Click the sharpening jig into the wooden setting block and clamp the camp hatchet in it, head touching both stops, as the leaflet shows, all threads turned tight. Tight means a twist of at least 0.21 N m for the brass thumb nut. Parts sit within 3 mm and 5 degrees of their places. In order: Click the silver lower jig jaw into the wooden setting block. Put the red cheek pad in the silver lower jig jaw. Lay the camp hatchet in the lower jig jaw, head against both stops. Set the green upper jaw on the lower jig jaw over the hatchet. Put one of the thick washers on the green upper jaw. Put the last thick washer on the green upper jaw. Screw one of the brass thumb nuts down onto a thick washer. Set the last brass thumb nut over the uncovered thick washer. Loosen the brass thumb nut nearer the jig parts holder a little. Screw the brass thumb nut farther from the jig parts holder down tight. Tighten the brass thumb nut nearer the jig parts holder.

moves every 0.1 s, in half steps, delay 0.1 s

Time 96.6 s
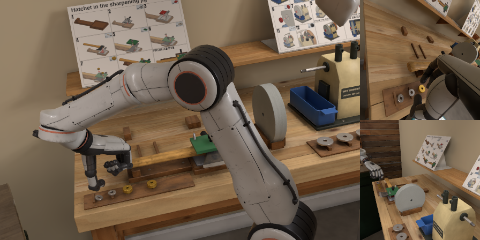C526 R430669504501600501554499584021t524536655i524595656m509562605r486557594l470555584e502568431

Rt500501500
hold
hold
R504498501
hold
hold
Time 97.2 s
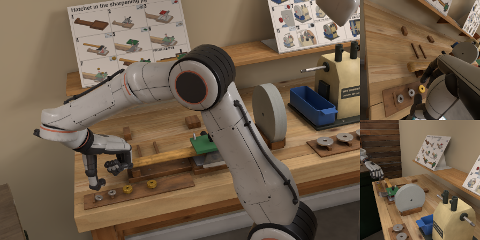C526 R430669505501600500554499584020t524538654i524596656m509562605r486557594l470555584e502568431

R502518501
R501538502
R503544503
R502536501t500502500i500498500
R502528501t500505500i500495500
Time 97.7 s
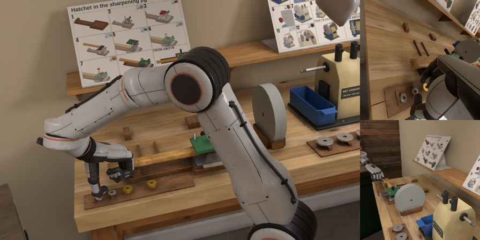C526 R430676505501600500554499584020t524538654i524596656m509562605r486557594l470555584e500569432

R502524499
R502514499i500495500
Ri500495500
Rt500501500i500495500
Rt500502500i500495500
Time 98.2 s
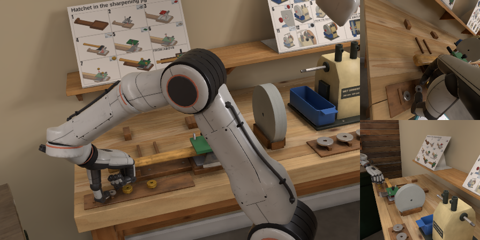C526 R430681505501600500554499584011t524543654i525588657m509562605r486557594l470555584e498570433

R502498501t500503500i500495500
Rt500504500i500495500
Rt500504500i500495500
Rt500501500i500498499
Rt501503498i501496497m500500497r500500498l500501498
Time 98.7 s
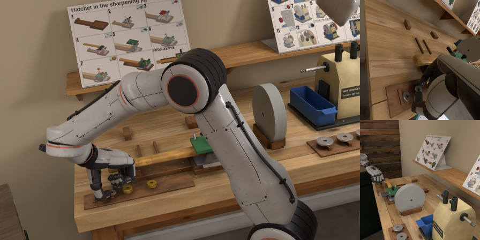C526 R430681505500600500554499584006t524545655i525584658m509562605r486557594l470555584e498570433

Rm500500496r500500496l501501497
Rt501505498i501495498m500500495r500500496l501501496
Rm500500496r500500496l501501496
R501486498t501507498m500500496r500501496
R501462498i501494498m500500496r500501496l500501497
R504436501499498502500
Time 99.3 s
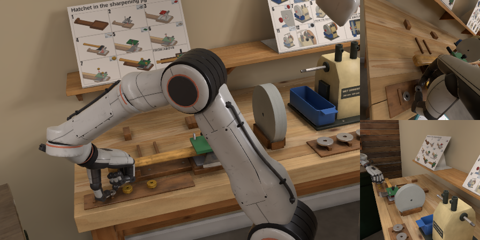C526 R430680505501600500554499584006t524545655i526583657m509562599r486557588l470557579e499570433

R511422505500496500500t500508497i501492497m500501496r499501497l500501497
R526420516500496500500
R549430531500496500500t501510496i502491495m500501496r499501497l500501498
R570450544500496500500
R585470550500496500500i502490495m500501497r500501497l500500498
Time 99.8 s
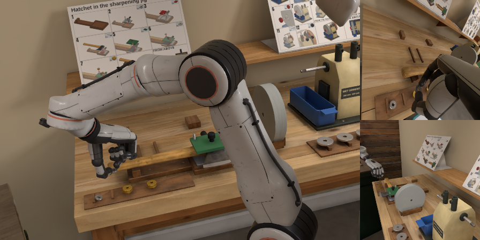C526 R436661509500600501551500586006t524546655i525583658m509563593r486559584l469559575e509566429

R590482554500496500500
R592484557500496500500t501511496m500500498r500502498l500500498
R592484557
R592484557501498498500
R592488555502496499500
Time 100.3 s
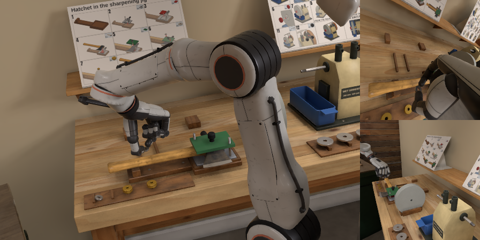C526 R460655524499600499548501588006t524546655i526583658m509564589r486560580l469559573e522562426

R592490557502496499500
R585494550
R574500545502498499500
R565506540
R562512537502498499500
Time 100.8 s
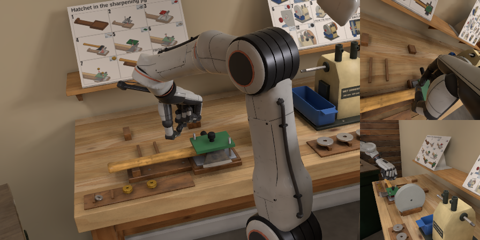C526 R483654538499600499545501589006t524546655i526583658m509564589r486561580l468559572e528561425

R555514533
R546512528502498501500
R532508520
R514504508
hold
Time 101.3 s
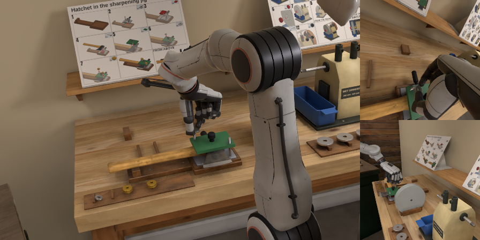C526 R497657547499600499543501590006t524546655i526583658m509564589r486561580l468559572e530561426

Rt501509496i501491495r500501499l501501500
Rt501506497i501494497m500501499
R501500498501500498500t501505497m500501500
Rm500500501
R496502501l501499501
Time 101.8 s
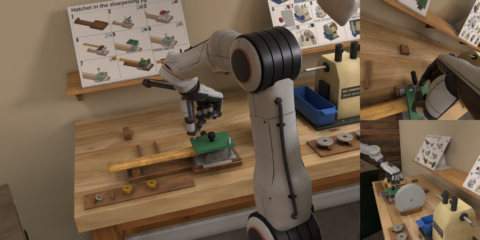C526 R497657547499600500543500590007t524546655i525583658m509564589r486561580l469560572e530561427

R493502504i501495497r500499500
R492502506
R492502506
R493504504
R493506502
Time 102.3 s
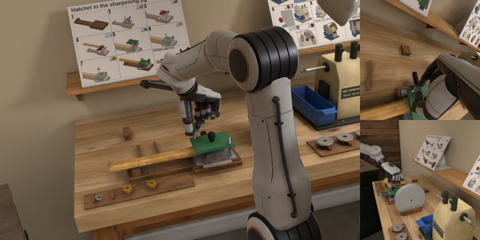C526 R495658549500600500543500590007t524546655i525583657m509564590r486560580l469559573e528562428

R496508501
R498510499
R501510498
R501510498
R501508498
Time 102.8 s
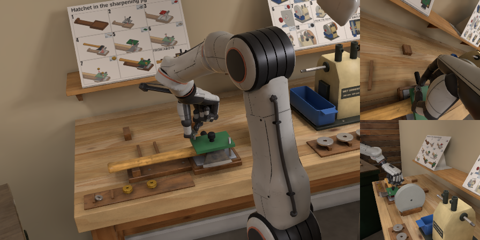C526 R494660549500600500543500590007t524546655i525583657m509564590r486560580l469559573e528562430

R500508500
R500508500
R501510498
R501510498
R501510498
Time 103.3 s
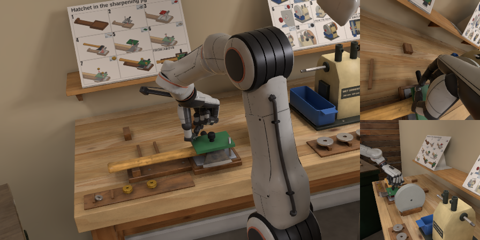C526 R494663549500600500543500590007t524546655i525583657m509564590r486560580l469559573e527562431

hold
hold
hold
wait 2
R499500498
hold
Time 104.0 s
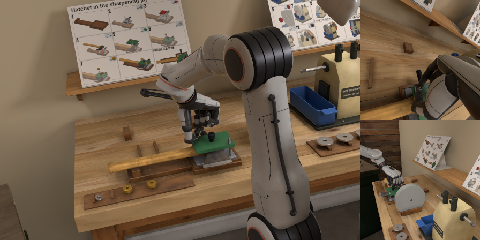C526 R494665549500600500543500590007t524545655i525583657m509564590r486560580l469559573e527562431

hold
hold
R501498498t500503499i500497499
R501492498t500499500i500499500
R501474498i500501500
R495454496t500498500i500502500
